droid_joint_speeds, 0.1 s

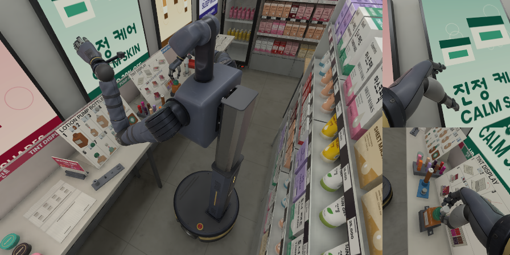R joints 62 57 -59 64 111 -76 -66, 576 -379 981, -6 6 -100, 41 91 3, 21, tips 15 29 124, 25 65 125, 5 64 125, -10 43 56, -22 42 51. L joints 48 8 -8 122 12 -66 29, 611 132 1367, 81 -41 -41, -50 -16 -85, 96, tips 15 12 123, 21 -106 124, 4 -106 125, -13 -107 122, -28 -104 102. Torso joints 762. Base. Camera -308 520 1731, 44 -53 -72, -79 -62 -3

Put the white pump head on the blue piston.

[0.00, 0.00, 0.00, 0.00, 0.00, 0.00, 0.00, 0.64, 0.000, 0.000, 0.000, 0.000, 0.000, 0.000, 0.000, 0.000, 0.000, 0.000, -0.001, 0.012, 0.000, -0.001, 0.011, 0.00, 0.00, 0.00, 0.00, 0.00, 0.00, 0.00, 0.00, 0.000, 0.000, 0.000, 0.000, 0.000, 0.000, 0.000, 0.000, 0.000, 0.000, 0.000, 0.000, 0.000, 0.000, 0.000, 0.000, 0.000, 0.000, 0.00]
